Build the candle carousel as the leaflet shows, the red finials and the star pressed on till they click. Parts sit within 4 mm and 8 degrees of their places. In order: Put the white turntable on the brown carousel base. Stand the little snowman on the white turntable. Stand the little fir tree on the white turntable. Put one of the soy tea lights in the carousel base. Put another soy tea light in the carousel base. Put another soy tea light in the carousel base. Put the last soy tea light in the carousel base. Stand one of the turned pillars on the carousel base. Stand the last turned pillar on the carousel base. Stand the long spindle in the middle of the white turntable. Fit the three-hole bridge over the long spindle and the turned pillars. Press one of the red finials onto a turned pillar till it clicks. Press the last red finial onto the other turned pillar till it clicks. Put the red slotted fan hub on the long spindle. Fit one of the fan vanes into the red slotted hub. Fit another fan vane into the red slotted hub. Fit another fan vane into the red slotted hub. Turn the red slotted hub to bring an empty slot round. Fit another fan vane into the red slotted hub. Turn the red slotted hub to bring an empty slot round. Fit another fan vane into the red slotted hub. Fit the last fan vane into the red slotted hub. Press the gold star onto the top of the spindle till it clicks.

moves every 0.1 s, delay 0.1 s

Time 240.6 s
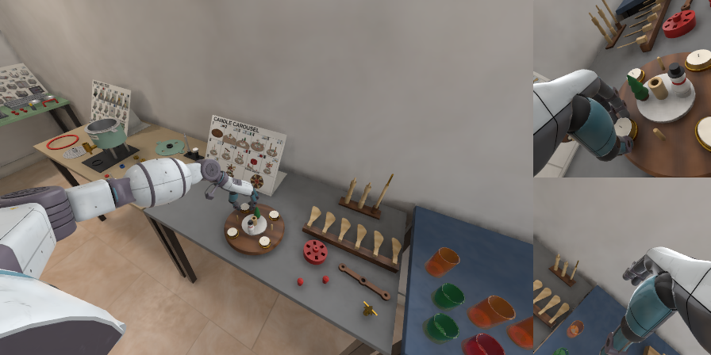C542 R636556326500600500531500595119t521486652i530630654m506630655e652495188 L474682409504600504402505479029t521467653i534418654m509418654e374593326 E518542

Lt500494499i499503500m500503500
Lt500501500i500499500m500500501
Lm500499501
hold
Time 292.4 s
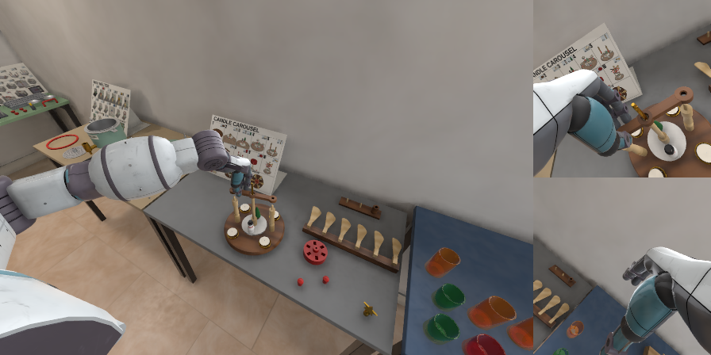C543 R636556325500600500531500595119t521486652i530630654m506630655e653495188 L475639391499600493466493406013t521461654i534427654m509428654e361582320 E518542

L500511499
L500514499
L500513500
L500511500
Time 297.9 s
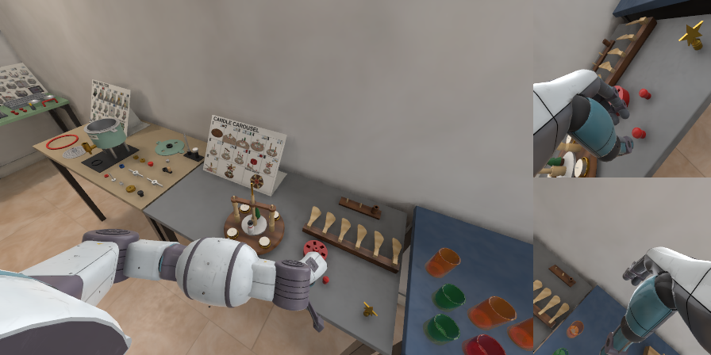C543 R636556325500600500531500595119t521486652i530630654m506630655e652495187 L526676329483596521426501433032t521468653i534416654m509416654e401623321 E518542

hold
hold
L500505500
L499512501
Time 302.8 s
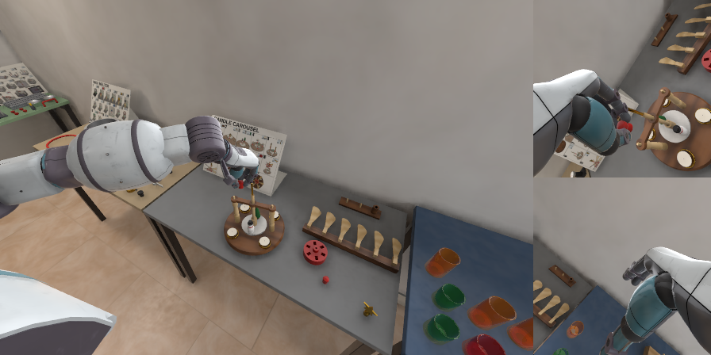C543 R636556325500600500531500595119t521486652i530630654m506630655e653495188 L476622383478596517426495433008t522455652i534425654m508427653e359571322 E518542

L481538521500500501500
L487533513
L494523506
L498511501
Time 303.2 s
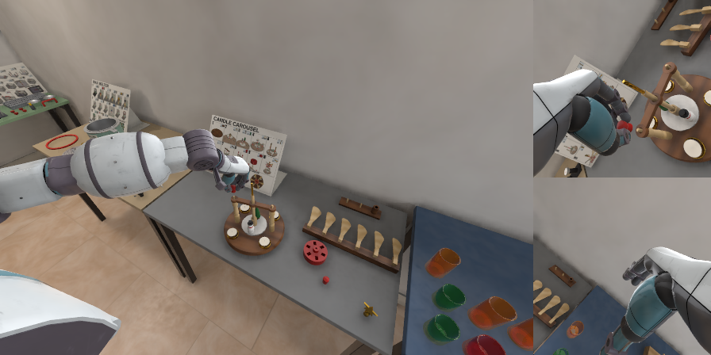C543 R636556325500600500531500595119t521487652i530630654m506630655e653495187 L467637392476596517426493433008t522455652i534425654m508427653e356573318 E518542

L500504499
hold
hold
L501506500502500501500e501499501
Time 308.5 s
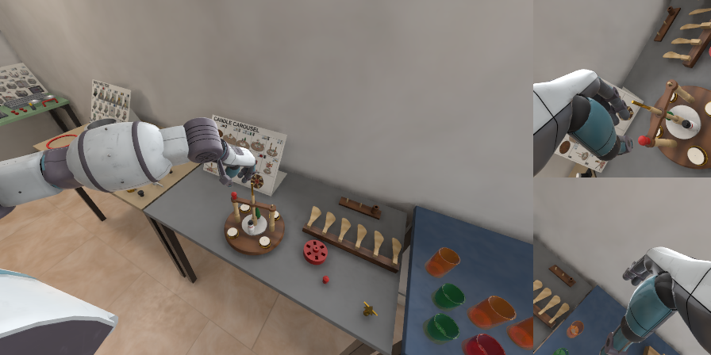C543 R636556326500600500531500595119t521486652i530630654m506630655e653495188 L473624388476595521424496435029t521467653i534417654m509417654e358571321 E518542

L540508470500503499500e523518517
L542519469500504499500e526523516
L541525470500504499500
L539531470499504498500
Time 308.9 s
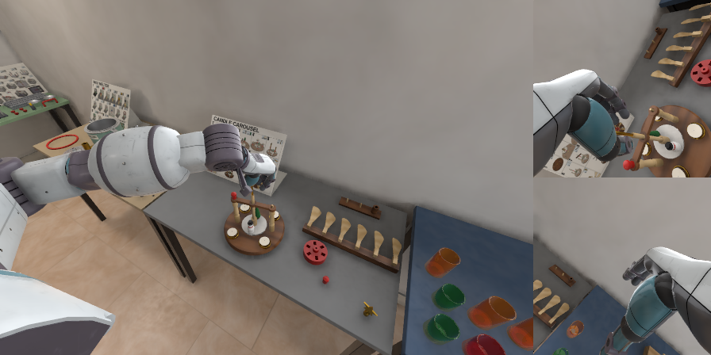C543 R636556326500600500531500595119t521486652i530630654m506630655e652495188 L490623375479595522421497439032t521468653i534416654m509415654e368577328 E518542

L538533471500504498500
L538533472500504499500
L538533471500503499500e531531507
L538533472500503498500e531530505
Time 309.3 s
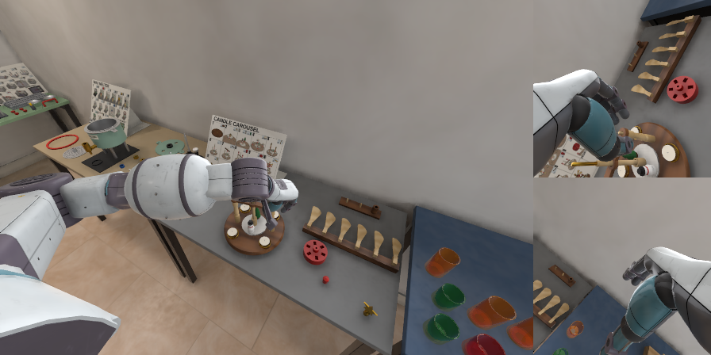C543 R636556326500600500531500595119t521486652i530630654m506630655e653495188 L507636362482596523418498443032t521468653i534416654m509415654e380590332 E518542

L537533472500504498500e531531502
L537533472500504499500e532531500
L537533471500504499500e533531498
L538533471500504498500e533530495
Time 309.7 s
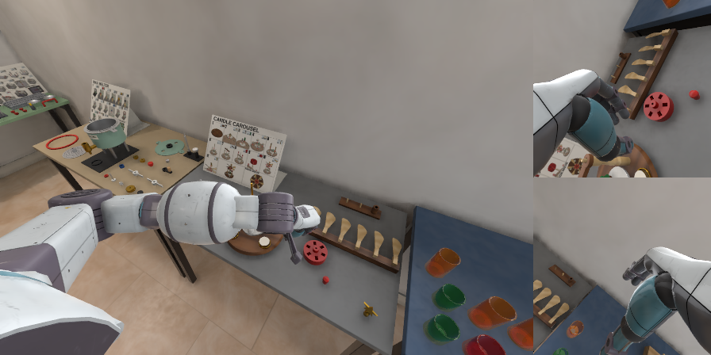C543 R636556325500600500531500595119t521486652i530630654m506630655e652495187 L522650350484596523415499448032t521468653i534416654m509415654e394603333 E518542

L537534471500504498500e533530493
L536533472501503498500e532529492
L535534473500503498500
L530532477500503499500
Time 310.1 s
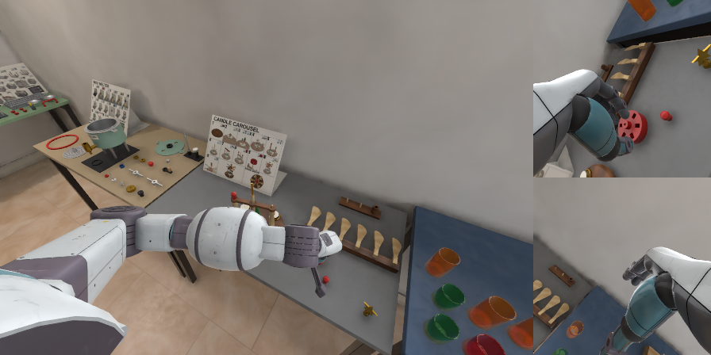C543 R636556325500600500531500595119t521486652i530630654m506630655e652495188 L538664338488596524412501452032t521468653i534416654m509415655e408616331 E518542

L520525485
L510517492500501499500
L503509498500501499500
hold
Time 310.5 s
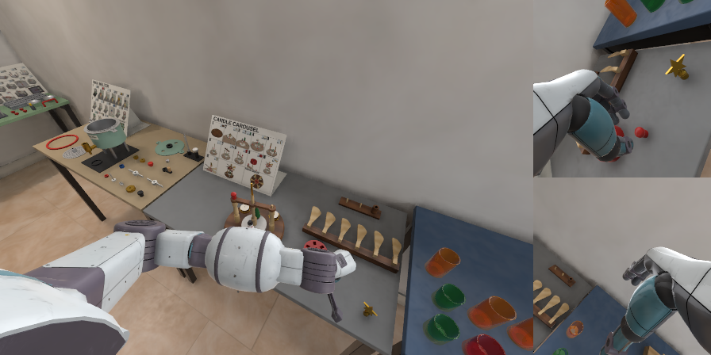C543 R636556325500600500531500595119t521486652i530630654m506630655e652495188 L547675331489596525411501454032t521468653i534416654m509415655e416624327 E518542

hold
hold
L500505500
L499512500
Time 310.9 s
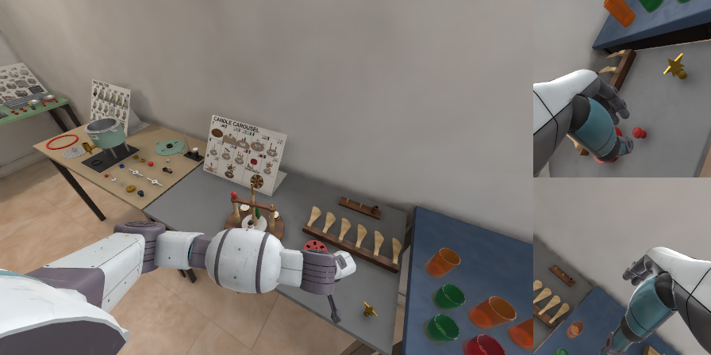C543 R636556325500600500531500595119t521486652i530630654m506630655e653495187 L548676331489596525411502455032t521468653i534416654m509415655e416624327 E518542

L499519500e498503496
L500522500e498504496
L500519500500500499500
L500515499
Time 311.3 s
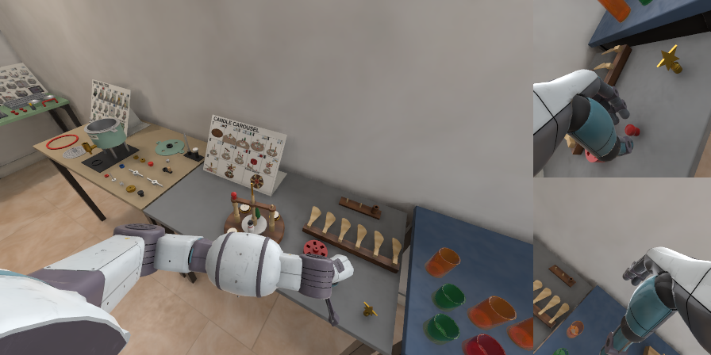C543 R636556325500600500531500595119t521486652i530630654m506630655e653495188 L548683331489596525411502455032t521468653i534416654m509415655e416625325 E518542

hold
L500502500
hold
Lt500496500i500502500m500503500
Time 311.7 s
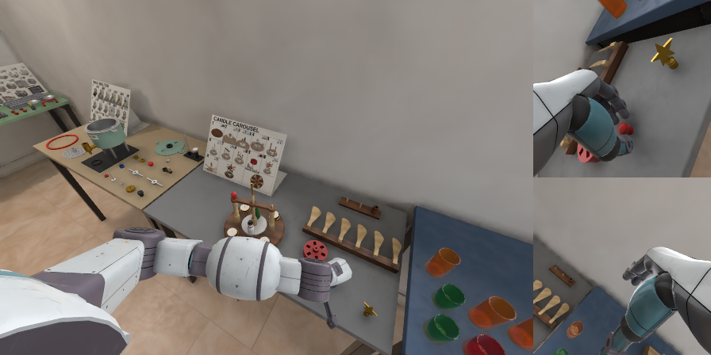C543 R636556325500600500531500595119t521486652i530630654m506630655e652495187 L547686331490596525411502455032t521468653i534416654m509415655e415627324 E518542

Lt500493500i500505500m500507500
Lt500490500i500509500m500510500
Lt500490500i500510500m500511500
Lt500497500i499504500m500505500
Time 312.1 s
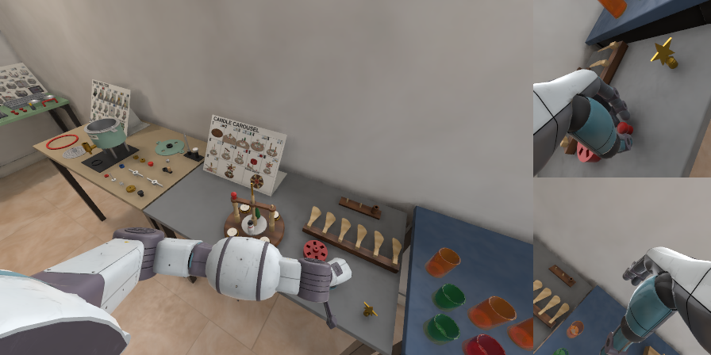C543 R636556325500600500531500595119t521486652i530630654m506630655e653495187 L547687331490596524411502455020t521462653i534421654m509422655e415627324 E518542

Lt500501500i499500500m500501500
Lt501488496i499504498m500505497
Lt503475491i498510496m499511494
Lt504467486i498515494m499515492
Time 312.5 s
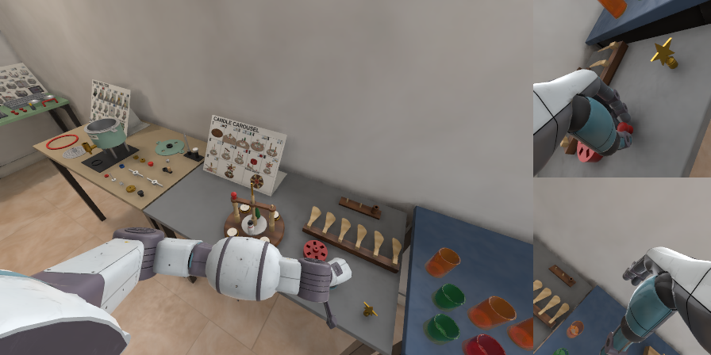C543 R636556325500600500531500595119t521486652i530630654m506630655e653495188 L547687331490596524411502455013t521459653i533425654m509426655e415627324 E518542

Lt503469487i498514495
L500497500t503471488i497515495m500513494
L500491500
L500487500
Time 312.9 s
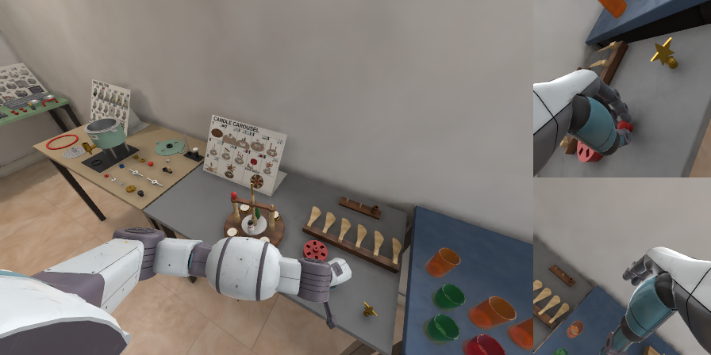C543 R636556325500600500531500595119t521486652i530630654m506630655e653495187 L547687330490596524411502455008t522456652i534426654m508429653e415627324 E518542

L500486500
L500489500
L500494501
hold
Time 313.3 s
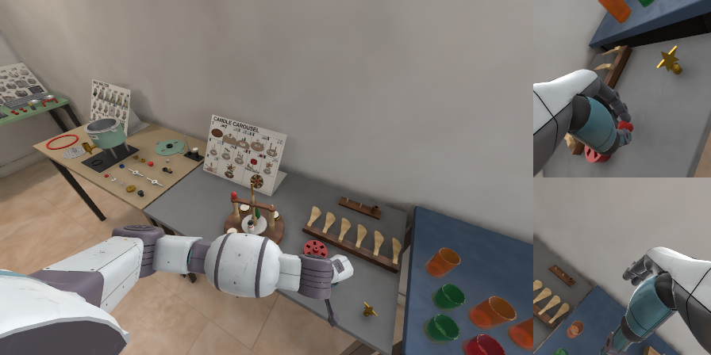C543 R636556325500600500531500595119t521486652i530630654m506630655e653495187 L547681330490596525411502455008t523456652i534425654m509429653e415625325 E518542

hold
hold
L498493503
L494486507t501471488i497516494m499511495
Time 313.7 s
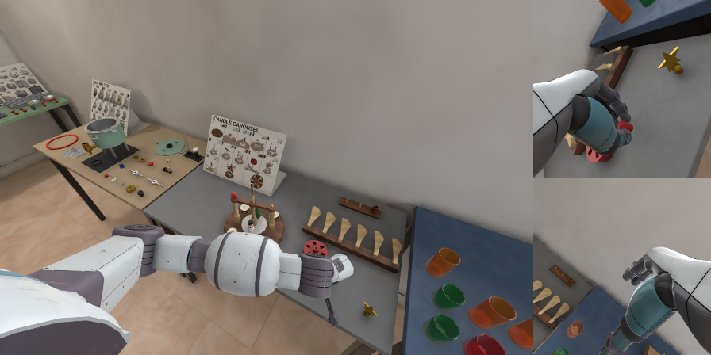C543 R636556325500600500531500595119t521486652i530630654m506630655e653495187 L547681331490596524411502455008t523456652i534425654m509429653e415625325 E518542

L485477516499500501500e486481513
L477472524499500502500e479473516
L473468531499500502500
L471468532499500502500
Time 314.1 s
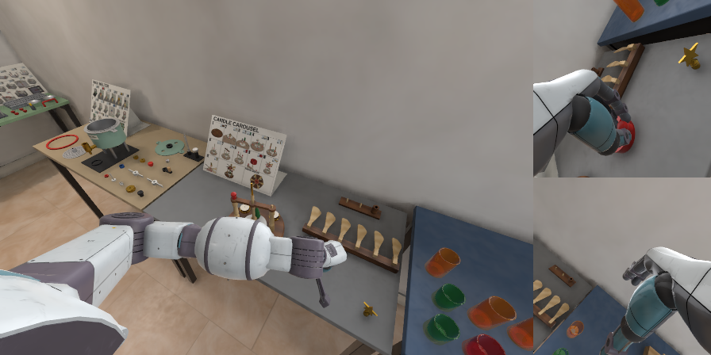C543 R636556325500600500531500595119t521486652i530630654m506630655e652495187 L542672337489596524411501455008t522455652i534425654m508429653e410618330 E518542

L470468532499500502500
L470468533499500502500
L470468533e473466509
L471468533499500502500
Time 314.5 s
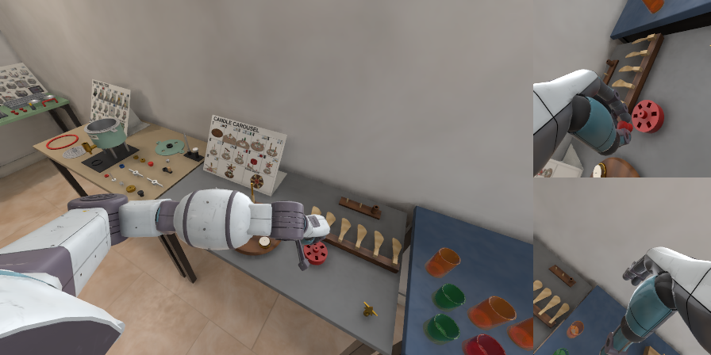C543 R636556325500600500531500595119t521486652i530630654m506630655e653495188 L528657352487596523411498455008t522455652i534425654m508429653e398606334 E518542

L471469533499500502500
L470470534498499502500
L468472534498499502500
L468474534499500502500
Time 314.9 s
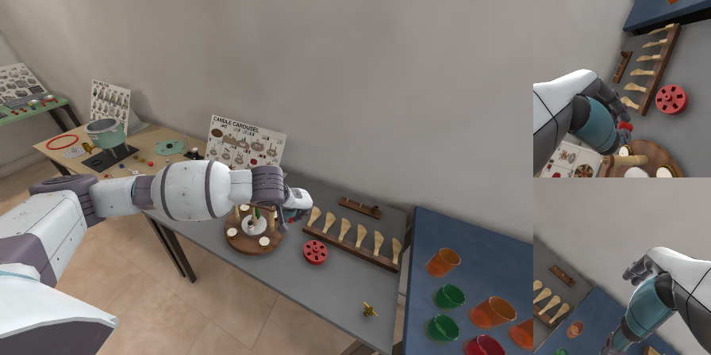C543 R636556325500600500531500595119t521486652i530630654m506630655e653495187 L515644366484596521411495455008t522455652i534425654m508429653e387592336 E518542

L470481533499500502500t500472488
L474490529e484481497
L483500519
L492506510500500501500
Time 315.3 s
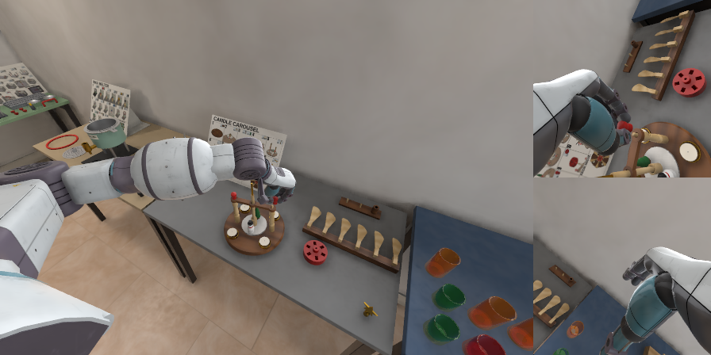C543 R636556325500600500531500595119t521486652i530630654m506630655e653495187 L504637378482596520411493455008t522455652i534425654m508429653e378583334 E518542

L498506503
hold
hold
hold
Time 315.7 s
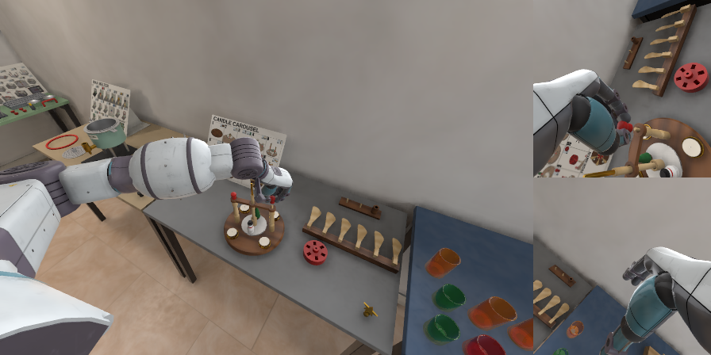C543 R636556325500600500531500595119t521486652i530630654m506630655e652495187 L502639380481596520411492455008t521455652i534425654m508428653e377582334 E518542

L499506500501500500500
L500511499503500500500
L500513499
L500511500
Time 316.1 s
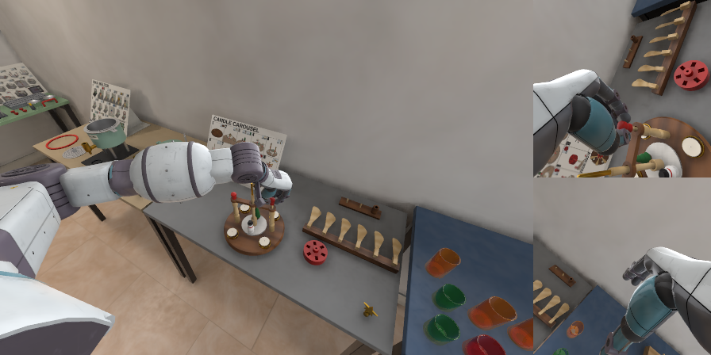C543 R636556325500600500531500595119t521486652i530630654m506630655e653495187 L502641380481596522411493455008t521455652i534425654m508428653e377583333 E518542

L500510501
L500509500
Li497517494m500511496
hold
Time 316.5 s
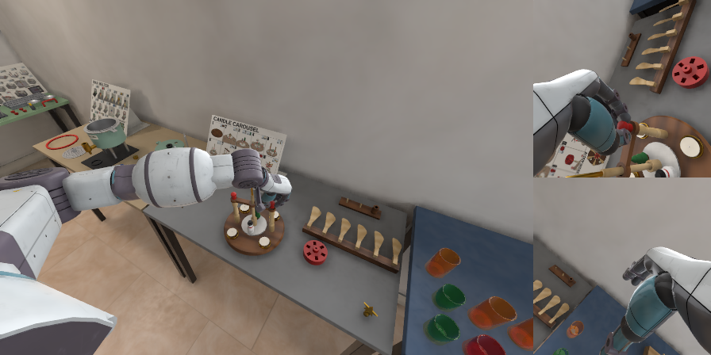C543 R636556325500600500531500595119t521486652i530630654m506630655e653495187 L502646380481596523411494455008t521455652i534425654m508429653e377585332 E518542

L500501500
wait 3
L500502500
L500503500
hold
L499504500
hold
hold
L500502500
L500500500
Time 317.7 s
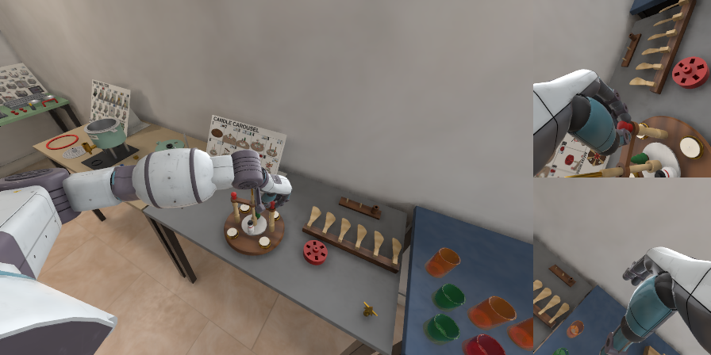C543 R636556325500600500531500595119t521486652i530630654m506630655e653495188 L502646381482596523411494455008t521456652i534426654m508429653e377586332 E518542

L500499500
L499497501
hold
L500498500
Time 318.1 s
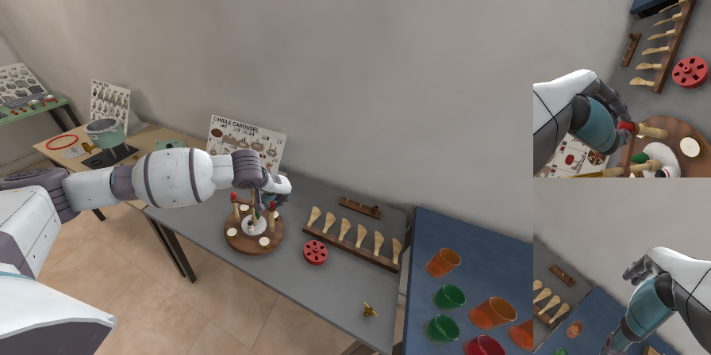C543 R636556325500600500531500595119t521487652i530630654m506630655e652495187 L502645380481596523411494455008t521456652i534426654m508429654e377585332 E518542

hold
hold
L500501500
L500503500t500479492i498513495m500508497
Lt500493498i499504499m500503499
